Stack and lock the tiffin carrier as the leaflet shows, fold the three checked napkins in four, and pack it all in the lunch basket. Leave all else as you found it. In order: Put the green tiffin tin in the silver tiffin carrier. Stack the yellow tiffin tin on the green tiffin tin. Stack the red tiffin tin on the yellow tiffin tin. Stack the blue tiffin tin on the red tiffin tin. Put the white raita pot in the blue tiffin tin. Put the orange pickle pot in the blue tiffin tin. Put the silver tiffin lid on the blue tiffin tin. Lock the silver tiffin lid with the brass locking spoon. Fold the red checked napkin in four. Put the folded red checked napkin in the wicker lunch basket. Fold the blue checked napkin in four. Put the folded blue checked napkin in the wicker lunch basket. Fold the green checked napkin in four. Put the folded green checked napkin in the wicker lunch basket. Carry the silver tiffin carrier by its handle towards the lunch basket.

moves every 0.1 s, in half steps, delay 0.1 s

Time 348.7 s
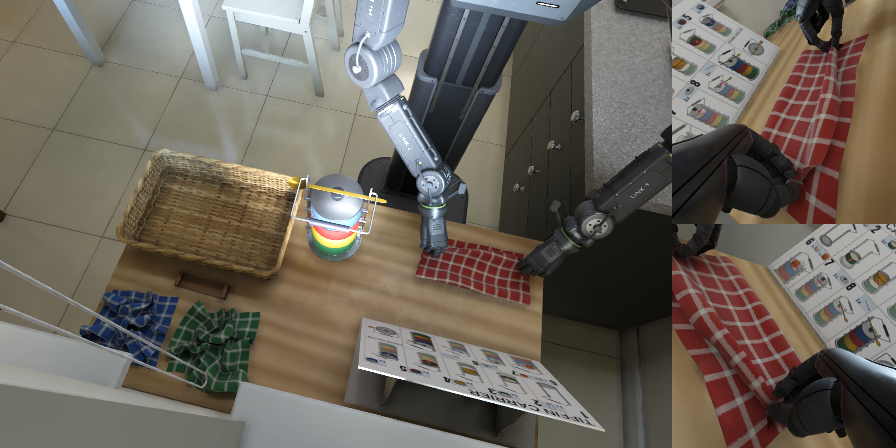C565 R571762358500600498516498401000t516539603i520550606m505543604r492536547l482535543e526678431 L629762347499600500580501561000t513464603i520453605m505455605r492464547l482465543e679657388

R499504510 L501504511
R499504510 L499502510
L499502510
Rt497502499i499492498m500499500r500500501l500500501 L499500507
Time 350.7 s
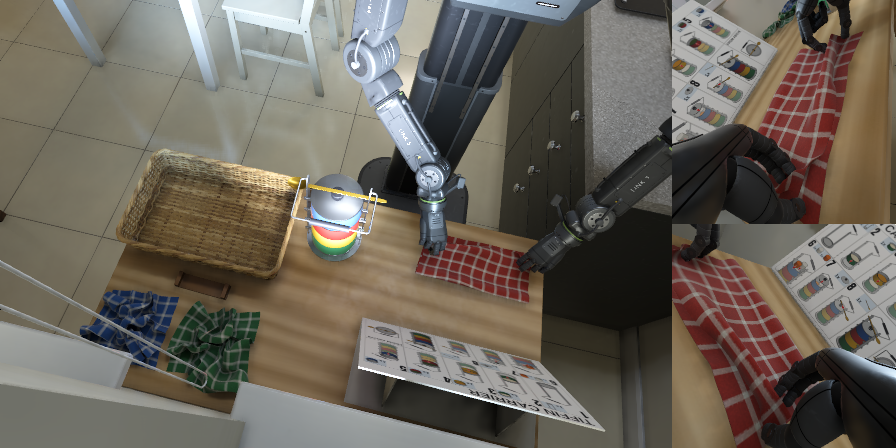C565 R572762362500600498517498401025t512521604i520558605m505558605r492534556l482533550e525679434 L631763350499600499580502561022t512478604i520443605m505443605r492467555l482467549e680658392

R499470502t500498500i500502500m500502500 L499468502t500503500i500498500m500498500
R499466502 L500462503i500498500m500498500
R499466502t500498500m500502500 L499462502t501502500i500498500m500498500
R499470502i500501500 L499468502
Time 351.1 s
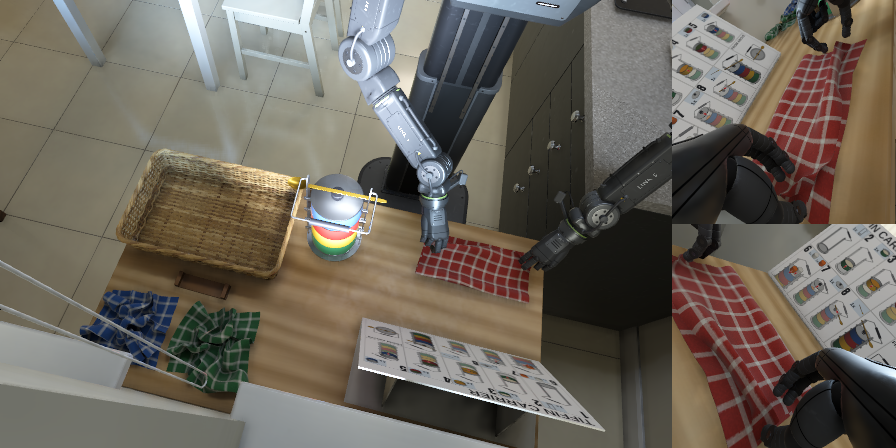C565 R571758362500600498517498401028t512519604i520560605m505560605r492534556l482533550e523678435 L631758350499600499579502561027t512480604i520441605m506441605r492467555l482467549e684654391

R500476503 L499474502
R500484503 Lt500501500
hold
hold
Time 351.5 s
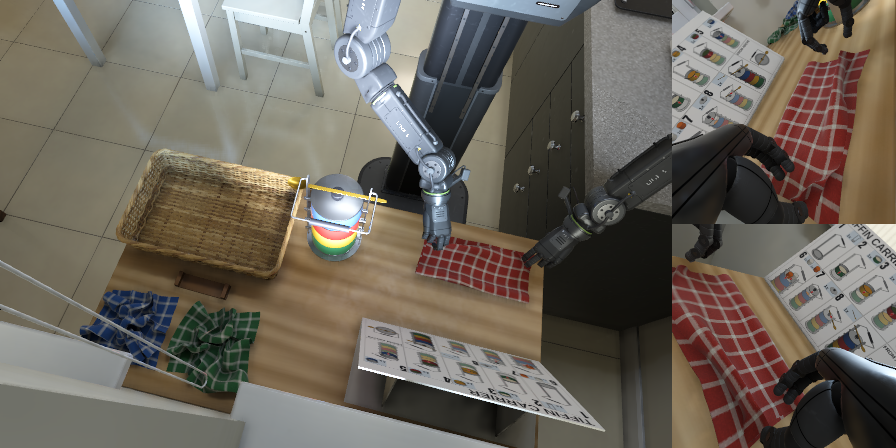C565 R571753362500600498517498401030t512518604i520561605m505561605r492534556l482533550e521678437 L631753350499600499580502561029t513481604i520440605m506440605r492467555l482467549e687651390

hold
R497504500499506502500t500501500 L494502500500498500500
R497510497499514502500i500498500m500498500 L490508499t500499500i500501500
R495518496498522499500t501504500 L483516499499496502500
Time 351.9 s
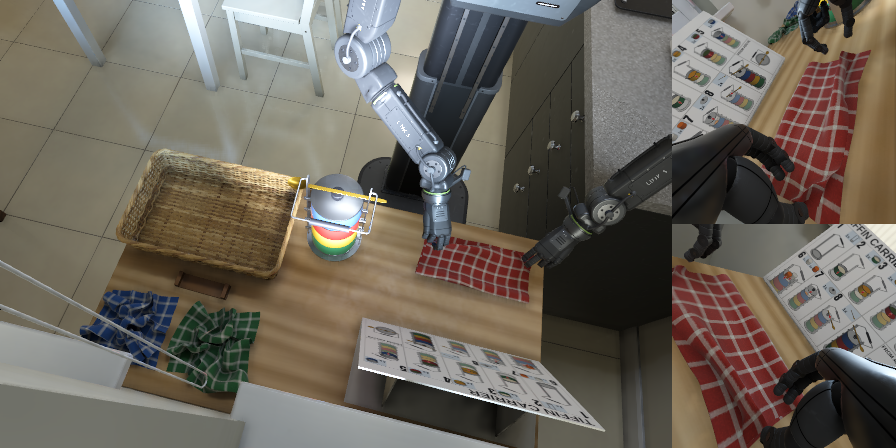C565 R571754362500600498515498401030t512519604i520561605m505561605r492534556l482533550e521678437 L631754350499600499579502561030t513482604i520440605m506440605r492467555l482467549e687651389

R495522493498528499500t500501500e540504499 L481522497499496502500
R495526496498526499500t500503500m500499500e538502495 L481524497499496502500m500501500
R497524497499522502500t500499500e534502494 L486524498500496500500
R498522499 L490522499
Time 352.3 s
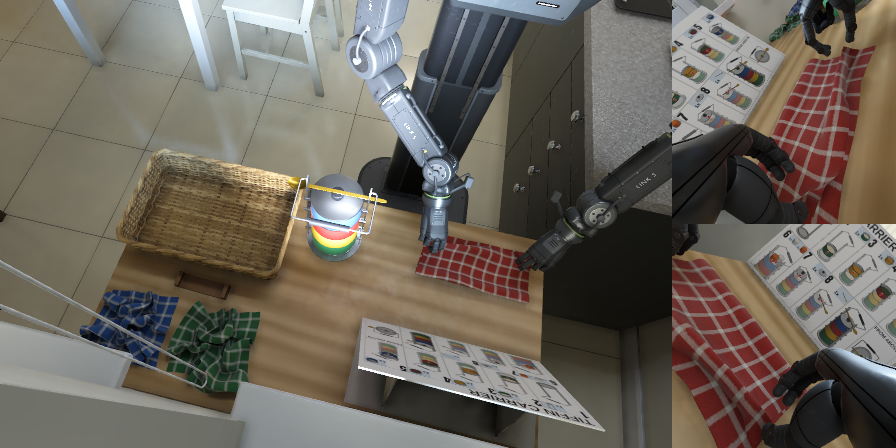C565 R571758361500600497498497400025t513521604i520559605m505559605r492534556l482533550e528679437 L628758349498600499578502563028t513481604i520440605m506440605r492467555l482467549e682656391

R497520500 L494520500
R499518502 L499520502
R499518502 L497518503
R499516502 L497516503
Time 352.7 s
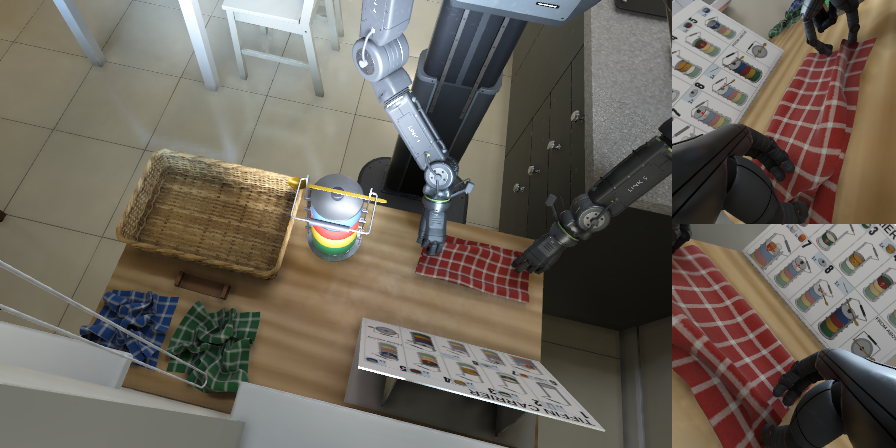C565 R571761361499600497496497400026t513520604i520559605m505559605r492534556l482533550e530679436 L627761349498600499577502563028t513481604i520440605m506441605r492467555l482467549e680658391

R499512502t500499500i500501500m500501500 L499512502t500501500i500499500m500499500
L499506502
R499502504t500497500i500503500m500503500 Lt500503500i500497500m500497500
R499502507 L502500504
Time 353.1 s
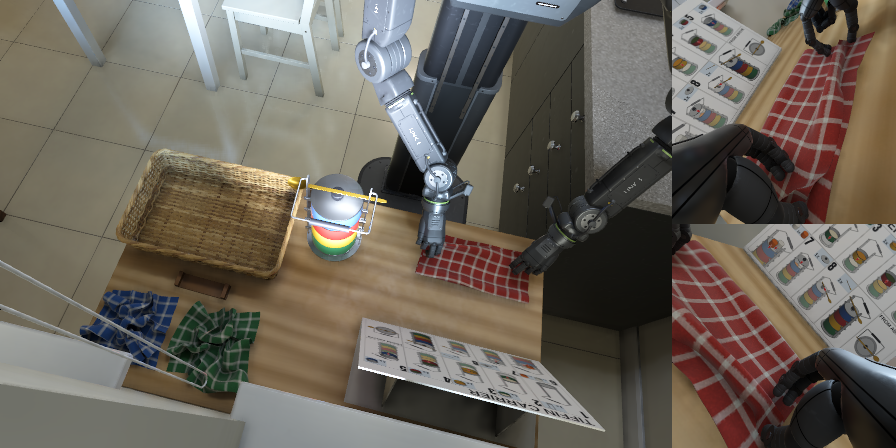C565 R571763360499600497496497400027t512520604i520560605m505559605r492534556l482533550e532679435 L627763349498600499577502563029t513481604i520440605m506440605r492467555l482467549e678660392

Rt500495500i500503500m500503500 L503500505t500504500i500497500m500497500
R499500507t500494501i500502500m500503500 L505498507t500505500i500497500m500497500
R498500509t500493501i500503500 Lt500505500
R499500510t500492501i500503500m500503500 L503500505t499507500i500497500m500497500
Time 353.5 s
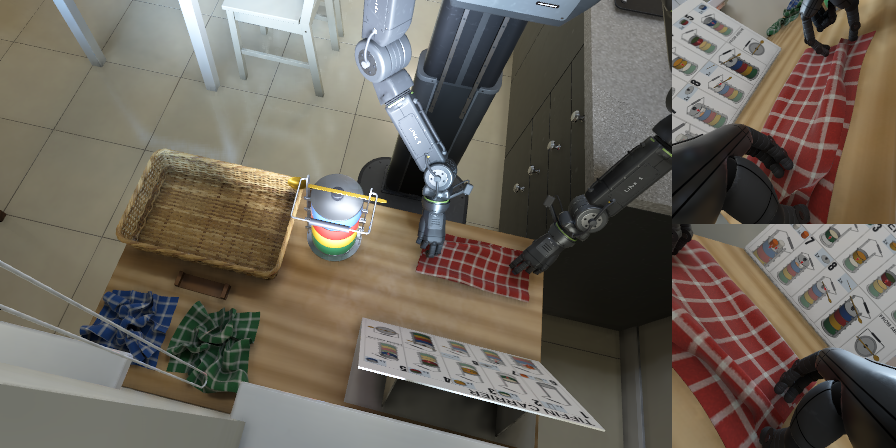C565 R571763361499600497496497400034t513517604i520563605m505563605r492534556l482533550e532679435 L628763349498600499577502563037t513485604i520436605m506436605r492467555l482467549e678660392

R499502510t500492500 L503500505t500503500
R498502509t500491500i500503500m500503500 L503498505t500503500i500497500m500496500
R498502509 L503498505m500498500
R498502509t500492500i500504500m500504500 L503498505t500505500i500496500m500496500
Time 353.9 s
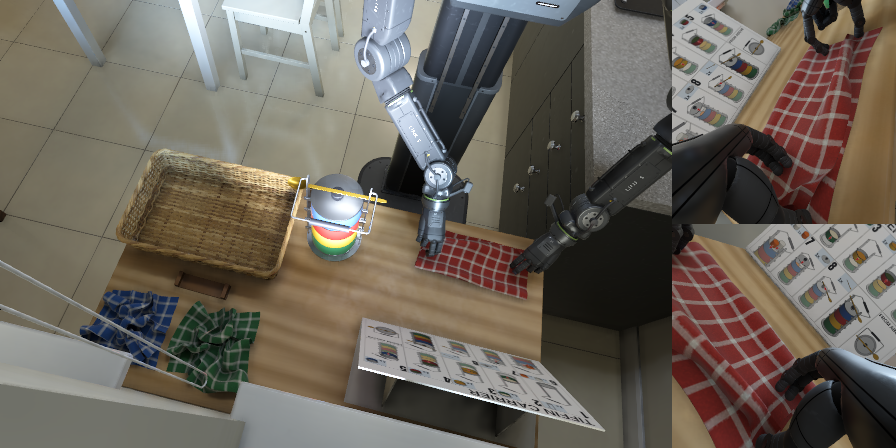C565 R571763362499600497496497400044t513510604i520566605m505566605r492534556l482533550e532679436 L628763350498600499577502563044t513489604i520433605m506432605r492467555l482467549e679660393

R498502509t500493499 L503500505i500498500m500498500
R498502509t500492499i500504500m500504500 L503500505t499507500i500496500m500496500
R498502509i500504500m500504500 L503498505t500502500i500498500m500498500
R499500507 Lt500504500i500497500m500497500
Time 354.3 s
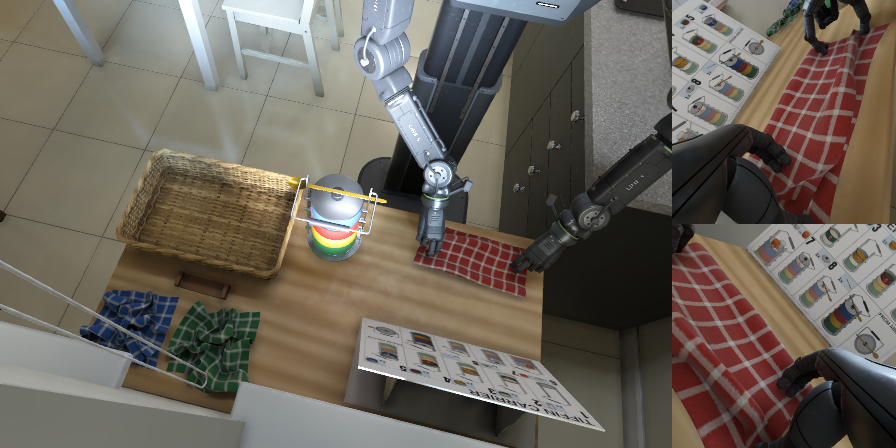C565 R571763363499600498496497400055t513503604i520571605m505571605r492534556l482533550e531679437 L629764351498600499577502563052t513493604i520429605m506429605r492467555l482467549e679660394

R499498507t499498500 L502496504i500498500
R499490504t499500501i500499500m500499500 L500488503t500501500
R500478503t500508501i499496500m500496500r500500499 L500478503
R499470502498502499500t501514501i499493500m500494500r500500497l500500498 L499470502
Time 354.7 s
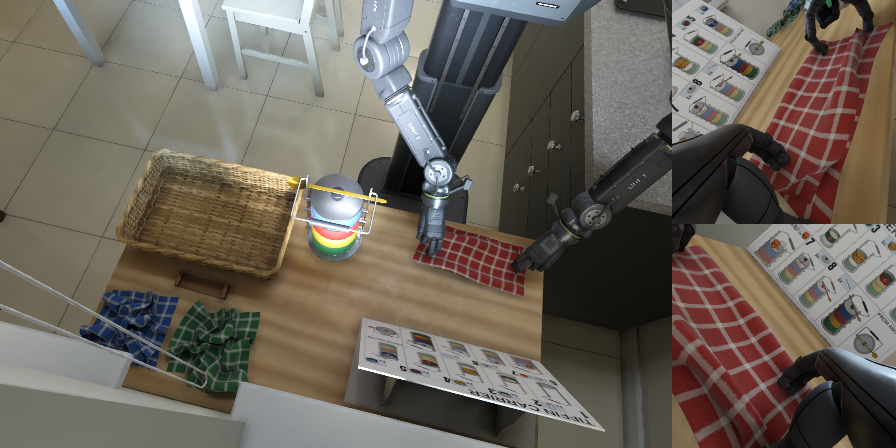C565 R571763364499600497496497400059t512501604i520572605m505572605r492534556l482533550e531679438 L630762351498600499577502563056t513496604i520427605m506427605r492467555l482467549e680659394

R499466502t501516500i499493500m500494499 L499466502
R499466502t500498500i500504500m500504500r500500501l500500501 L499464502
R500468503r500500502 L499466502
R499478502 L499476502
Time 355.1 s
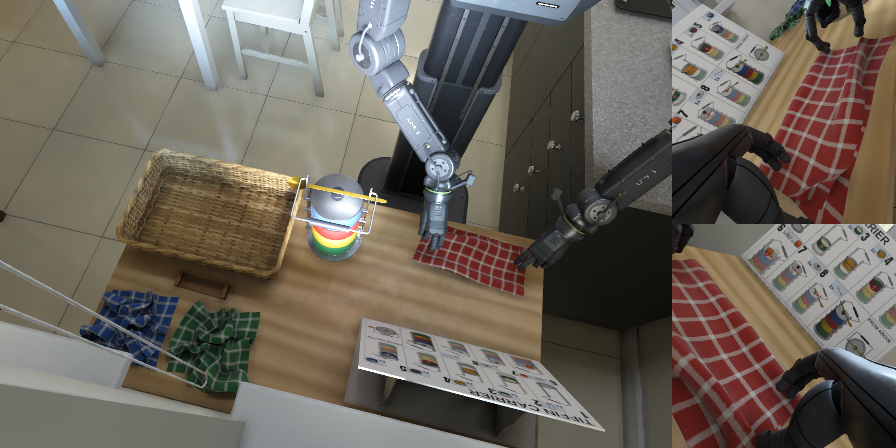C565 R571757364500600497495497400045t513511605i519569605m505570605r492534554l482533549e529679440 L630757351498600499577502563056t513496604i520427605m506427605r492467555l482467549e684655393

R499488502 L499488502
hold
hold
hold
R502494501500492500500 L497488497498502499500
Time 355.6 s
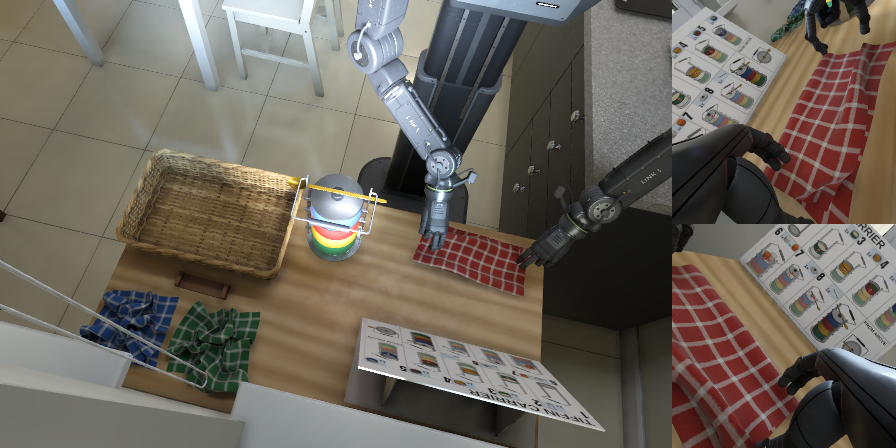C565 R571755364500600497495497400055t513506605i520573605m505573605r492534555l482533550e528679441 L630755351498600499577502563056t513496604i520427605m506427605r492467555l482467549e686653392

R506488500500486500500 L498476493498504499500
R510480498502476501500 L496460486498506499500
R512474495503470500500 L496448481501508498500
R514472493503464500500 L495440478501510498500
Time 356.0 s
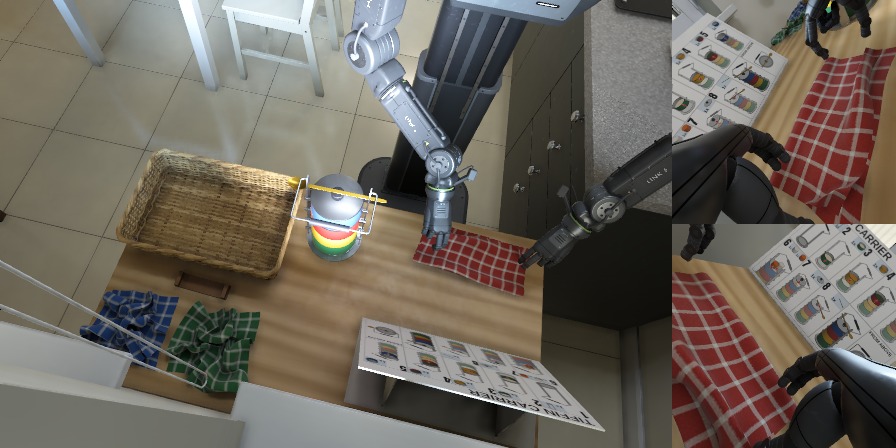C565 R572753364499600497505497400055t513506605i520573605m505573605r492534555l482533550e526679440 L629750349499600498579502561056t513496604i520427605m506427605r492467555l482467549e687650390

R515470492503462500500 L497436476501512498500t500499500
R516472493503462500500 L495436475501512498500
R518472494503462500500t500501500i500499500m500499500e459488455 L495436475501512498500t500498500
R522474492501462498500t500504500i500497500m500498500 L495436472501512498500i500501500m500501500
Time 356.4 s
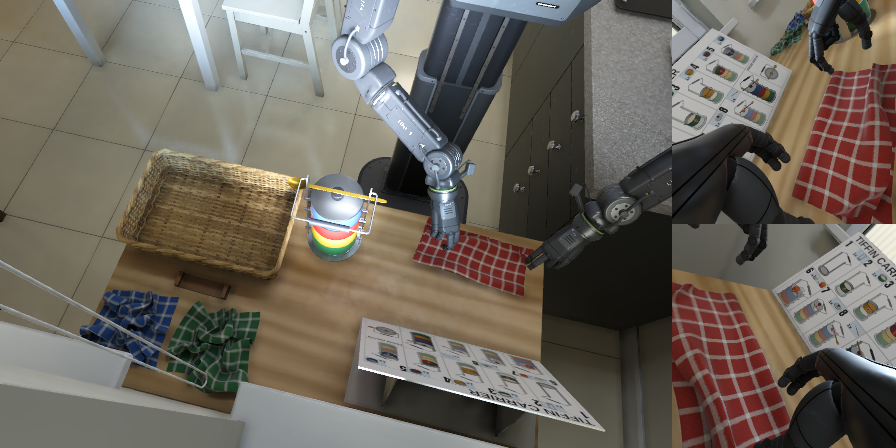C565 R575748362499600499527499404055t513506605i520573605m505573605r492534555l482533550e519678436 L629740344499600499583501556056t513495604i520427605m506427605r492467555l482467549e690640381

R522476492501462498500t500501500i500499500 L495436469501512498500t500497500i500502500m500503500
R526478491501462498500t500503500i500498500m500498500 L493438465501512498500t500495500m500502500
R526480491501462498500t500499500i500499500m500500501 L491440464501512498500t500490500i500504500m500504500r500499498l500500499
R529482490501462498500t500500499i501500500m500499500 L493442462500514500500t500499500i500499500m499500500r500500501l500500501
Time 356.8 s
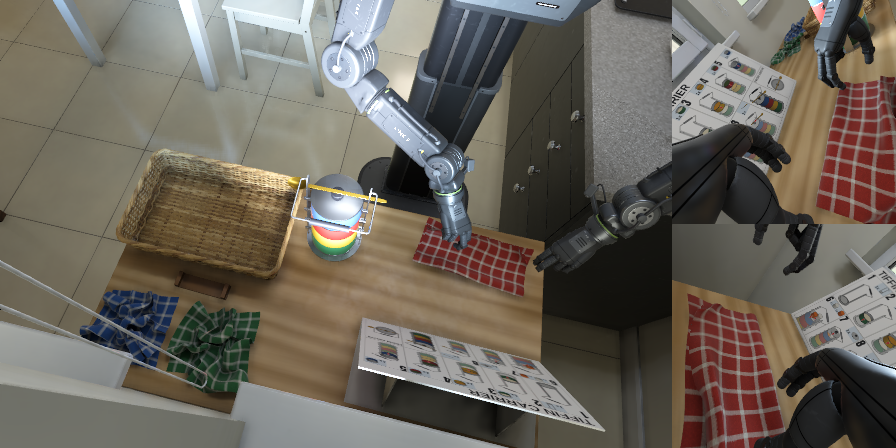C565 R580744360500600500548500412050t513508605i520571605m505571605r492534555l482533550e514676428 L628729339500600499587500550050t513491604i520429605m506429605r492466555l482467549e690629373

R529484490501462498500t500499500i500499500 L491442461500514500500t500496500i500502500m500503500r500499500l500501500
R532484490500462497500t500505500i500497500m500497499l500500499 L491442461500514500500t500501500i500502500r500500501l500500501
R533484489500462497500t500501500i500499500m500499500l500499500 L491442461501514498500t500497500i500502500m500501500
R533484489498462499500 L491442461501514498500t500493500i500503500m500503500r500500499l500500499
